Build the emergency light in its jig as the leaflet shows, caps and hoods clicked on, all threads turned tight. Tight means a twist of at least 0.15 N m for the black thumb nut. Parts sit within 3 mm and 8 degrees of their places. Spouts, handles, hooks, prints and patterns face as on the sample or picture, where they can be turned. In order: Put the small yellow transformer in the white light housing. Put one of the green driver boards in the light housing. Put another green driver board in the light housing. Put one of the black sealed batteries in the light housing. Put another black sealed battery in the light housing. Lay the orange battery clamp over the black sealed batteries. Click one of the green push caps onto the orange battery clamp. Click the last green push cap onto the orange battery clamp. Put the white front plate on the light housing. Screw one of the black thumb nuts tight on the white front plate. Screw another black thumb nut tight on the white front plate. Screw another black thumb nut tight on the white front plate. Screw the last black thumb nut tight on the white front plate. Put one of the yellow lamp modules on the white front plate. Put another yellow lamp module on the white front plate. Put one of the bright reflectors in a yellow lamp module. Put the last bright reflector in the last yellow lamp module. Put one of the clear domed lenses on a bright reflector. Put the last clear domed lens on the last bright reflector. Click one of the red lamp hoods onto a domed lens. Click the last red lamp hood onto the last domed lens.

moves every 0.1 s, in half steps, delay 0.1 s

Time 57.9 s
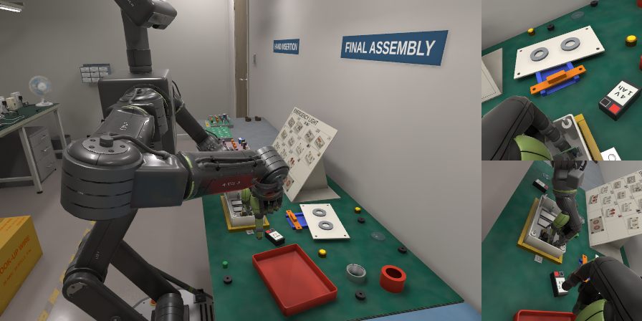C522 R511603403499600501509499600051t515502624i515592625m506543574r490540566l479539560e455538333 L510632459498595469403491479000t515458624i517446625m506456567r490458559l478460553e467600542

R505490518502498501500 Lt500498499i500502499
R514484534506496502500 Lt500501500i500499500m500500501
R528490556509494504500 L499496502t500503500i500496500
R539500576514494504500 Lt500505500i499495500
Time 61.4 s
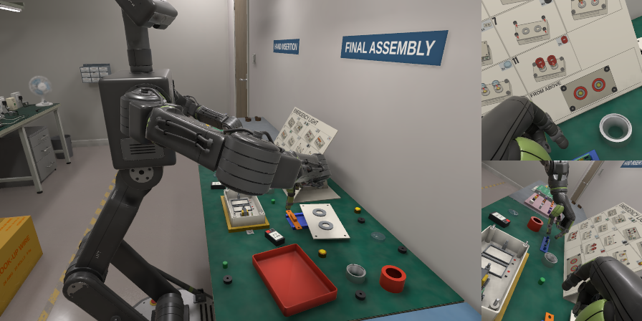C522 R534610451487595528497472596051t515502624i515592625m506543574r490540566l479539560e502545358 L520624535505595470402500482007t515469624i516437625m507456574r490459566l478461559e433566592

hold
L498514490500502500500
L498530484e509516493
L498534484
L500526489
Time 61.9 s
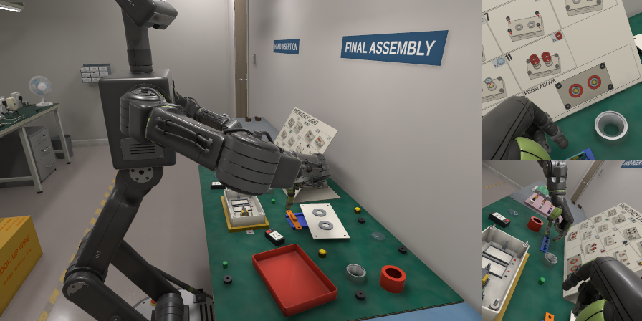C522 R534610451487595528497472596051t515502624i515592625m506543574r490540566l479539560e502545358 L520628532505595470401500483007t515469624i516437625m507456574r490459566l478461559e435569591

L499516493
hold
hold
hold
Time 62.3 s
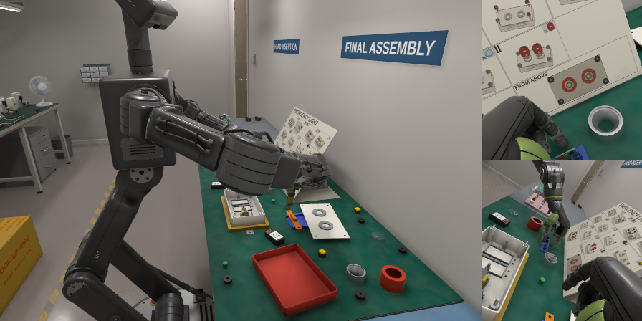C522 R534610451487595528497472596051t515502624i515592625m506543574r490540566l479539560e502545358 L520631531505595470401500483007t515469624i516437625m507456574r490459566l478461559e435571590

Lt500496500i500503500
L498500499
Lt500496500i500503500
Lt500496500i500504500
Lt500496500
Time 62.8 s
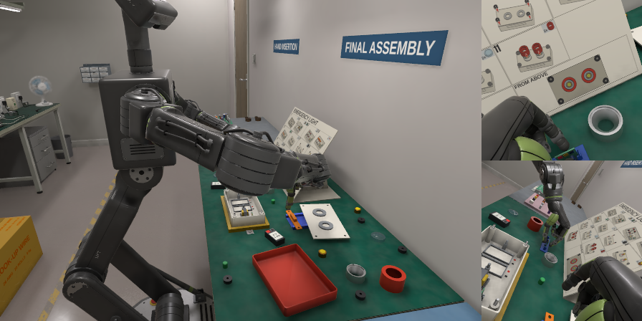C522 R534610451487595528497472596051t515502624i515592625m506543574r490540566l479539560e502545358 L520631531505595470401500483001t515465624i516441625m507456574r490459566l478461559e435571590

Lt500496500i500504500
Lt500496500i500504500
Lt500496500i500504500
Lt500496500i501504500
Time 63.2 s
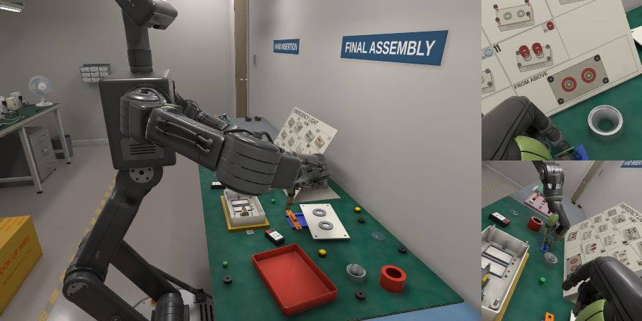C522 R534610451487595528497472596051t515502624i515592625m506543574r490540566l479539560e502545358 L520631531505595470401500483000t515460624i516445626m507456574r490459566l478461559e435571590

L498496499t500499499i500502499
L498478499t501495498i501506498m500500499r500500499l501500499
L498454499t501490496i502510496m500500497r500500497l501500497
L497428492t501489496i502510496
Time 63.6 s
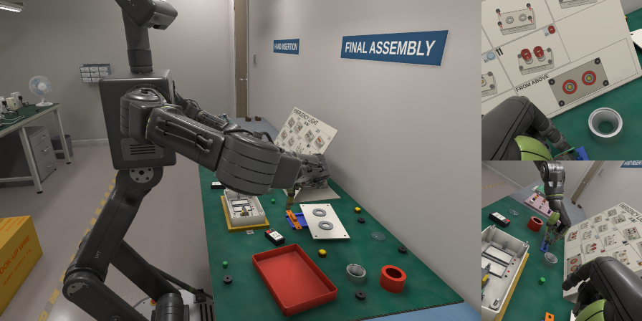C522 R534610451487595528497472596051t515502624i515592625m506543574r490540566l479539560e502545358 L520627531505595470401500483000t515460624i517447625m507456573r491459565l479461558e435569591

L494414478t501489496m500500497r499500497
L485422448m500500497r499500497l500500498
L478444421m500500497l500500498
L473472401m500500497r500500497l501499498
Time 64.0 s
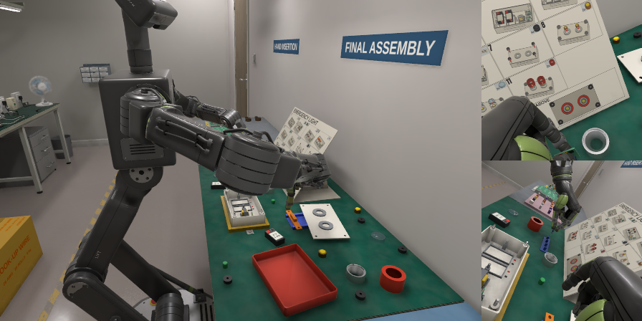C522 R534610451487595528497472596051t515502624i515592625m506543574r490540566l479539560e502545358 L517612521505595470401500483000t515459624i517447625m507456569r490460561l479461555e440569590

L472496394m500500497r500499497l501499498e560558452
L470508393
L470510393m500500497r500499497l500500498
L469510391
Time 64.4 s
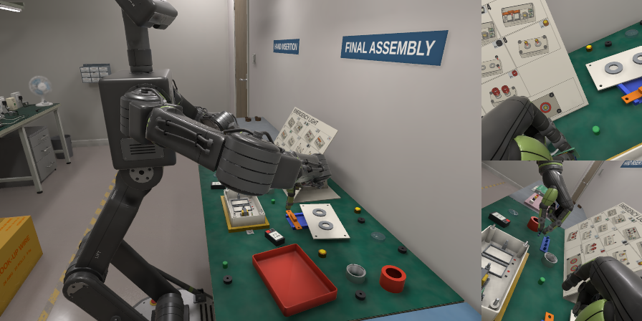C522 R534610451487595528497472596051t515502624i515592625m506543574r490540566l479539560e502545358 L512612498505595470402500483000t515459624i517447625m507456566r490459558l479460553e453583577

L471510391
L472510394m500499498r500499499l500499499e548554403
L469512395e543546401
L470512398501500498500e533538399
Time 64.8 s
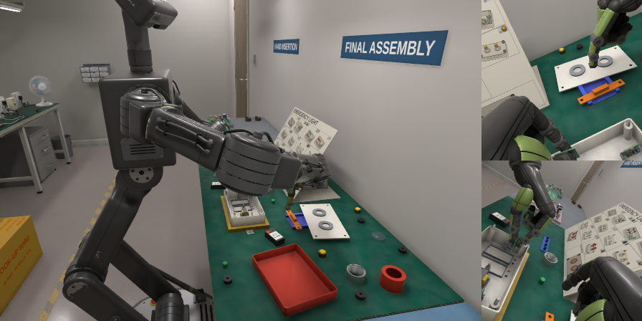C522 R534610450487595528497471596051t515502624i515592625m506543574r490540566l479539560e502545358 L506615475505595470402500483000t515459624i517447625m507455563r490458556l478459551e463595556

L472512407e523532406
L479514428e512522427
L485516450e504516450
L490510474e500508474
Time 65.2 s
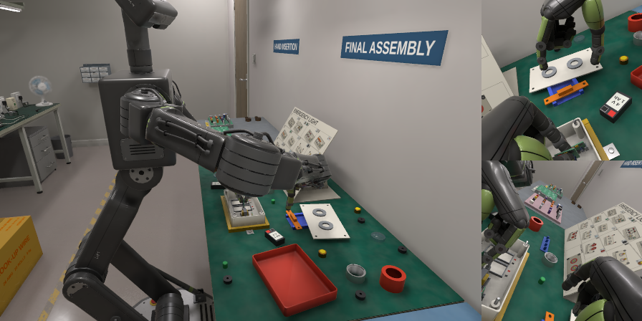C522 R534610450487595528497471596051t515502624i515592625m506543574r490540566l479539560e502545358 L502619458506595470402500482000t515459624i517447625m507455563r490458556l478459551e467601540

hold
hold
hold
hold
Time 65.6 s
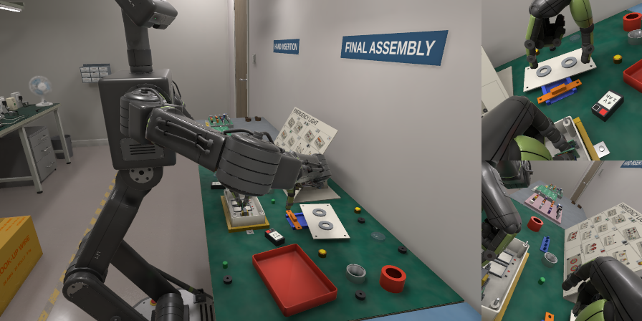C522 R534610450487595528497471596051t515502624i515592625m506543574r490540566l479539560e502545358 L501619457505595470402500483000t515459624i517447625m507455563r490458556l478459551e466601539

hold
L498498504
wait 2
Lt502490497r499499499l500499500
hold
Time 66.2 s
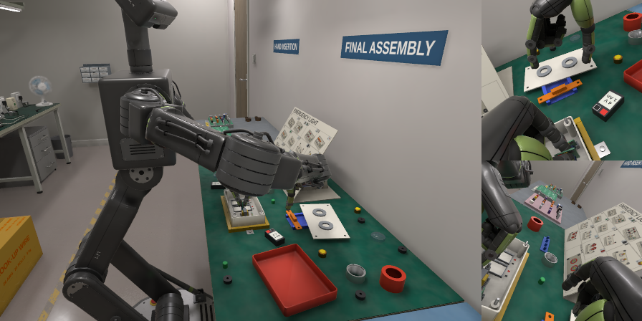C522 R534610450487595528497471596051t515502624i515592625m506543574r490540566l479539560e502545358 L501619457505595470402500483000t515459624i517447625m507455563r490458556l478459551e466601539

hold
L497504501499496502500
L497512501498490504500
L499518502498488504500
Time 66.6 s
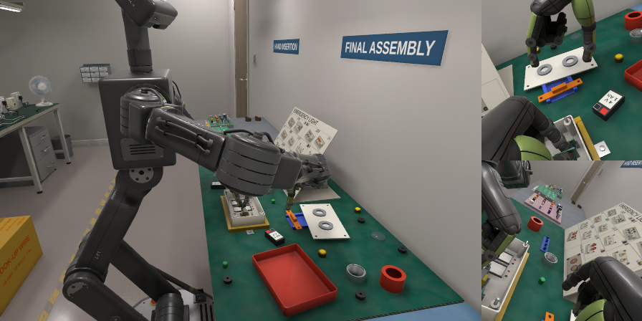C522 R534610450487595528497471596051t515502624i515592625m506543574r490540566l479539560e502545358 L501621457505595470402499479000t515459624i517447625m507455563r489457556l478458551e465602538

L499524502500488504500
L497530501
L497534501
L499532502
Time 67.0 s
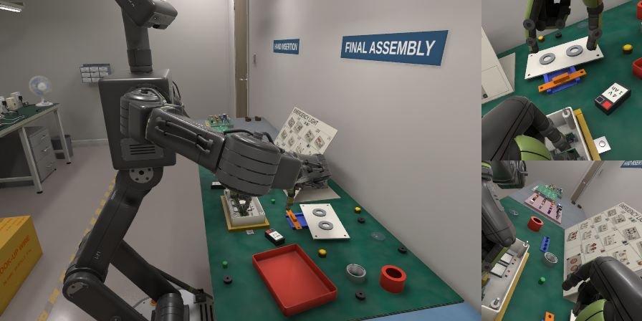C522 R534610450487595528497471596051t515502624i515592625m506543574r490540566l479539560e502545358 L501627457504595470403496474000t515459624i517447625m507455563r489457556l478458551e462604538

L497526501
L497520503e497500507
L497514503e499498506
L499506502
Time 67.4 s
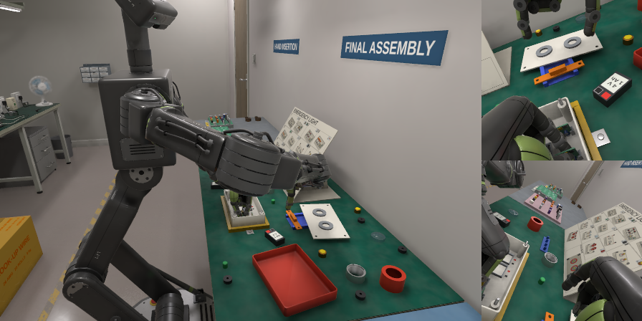C522 R534610450487595528497471596051t515502624i515592625m506543574r490540566l479539560e502545358 L501632458505595470403497474000t516459624i517447625m507455563r489457556l478458551e461604539

hold
hold
R495494496497494497500 Lt501495498i500505498
R490494489494488493500 L499500502t499500500i500500501
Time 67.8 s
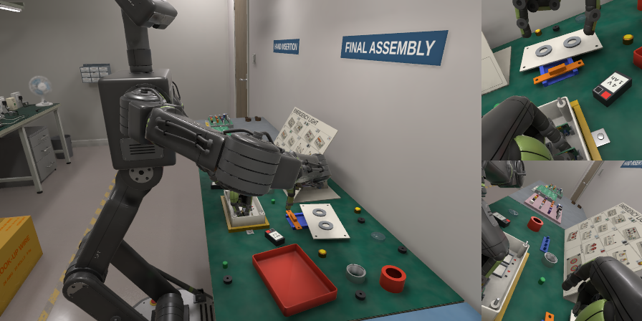C522 R534610450488595527495472596051t515502624i515592625m506543574r490540566l479539560e502544358 L501632458505595470403497474000t516459624i517447625m507455563r489457556l478458551e461604539

R484506482491484490500 Lt500502500i500498500
R480522476490480489500e502490501 L497498501t500504500i500496500
R477534473487476490500e505494504 Lt500507500i499493499m500500502r500501502l500501501
R477538473485472489500 L497494501t500508500i499493500m500503504r501503503l501502505
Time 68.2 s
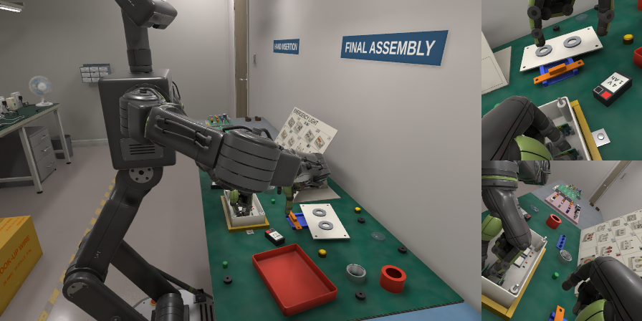C522 R531614444492598519479480596051t515502624i515592625m506543574r490540566l479539560e502543357 L501632458505595470403497474000t515463624i516443625m507455563r489457556l478458551e461604539

R477540473485472489500 L499478502i499496500m500501507r500502506l500501503
R476538474485472489500 L499460502t500502500m500500504r500501504l501502505
R477538477486474492500 L499450502499508497500m500500503l501501504
R480536481486476492500 L500446504500518496500m500500502r500499504
